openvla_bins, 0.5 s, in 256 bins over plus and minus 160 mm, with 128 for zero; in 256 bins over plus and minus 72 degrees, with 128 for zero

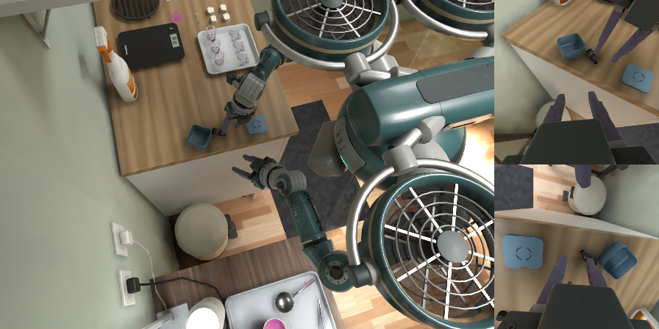R -52 -121 1002, -28 33 90, -90 25 -37, 34. L -17 -2 950, -55 -21 81, 64 -73 25, 40. Camera 954, 5 -35 -94

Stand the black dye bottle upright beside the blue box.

122 134 126 168 97 92 108 127 128 128 128 128 128 127
